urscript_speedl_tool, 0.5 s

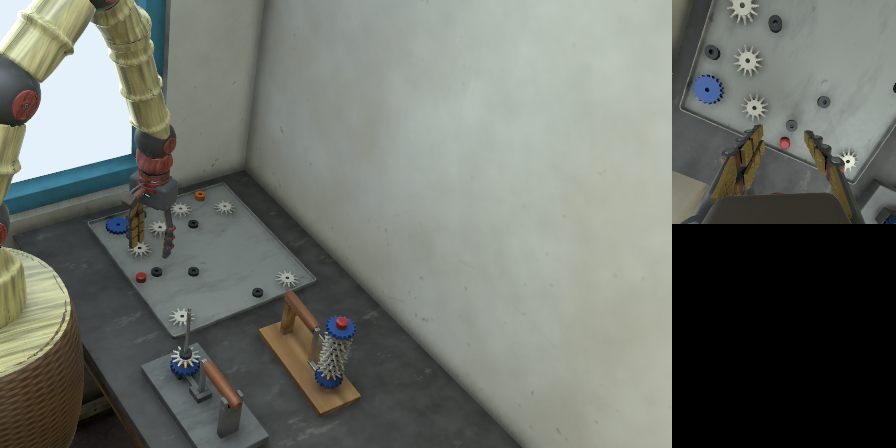R -209 1209 1375, 0 100 -1, 91 -1 -41, 65. Base. Camera 1295, 11 62 78, 99 -17 0

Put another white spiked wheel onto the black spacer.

speedl(in_tool([0.074, -0.095, 0.045, -0.01, -0.01, 0.02]), a=5)
rq_move(129)
set_base([0.000, 0.000, 0.000])
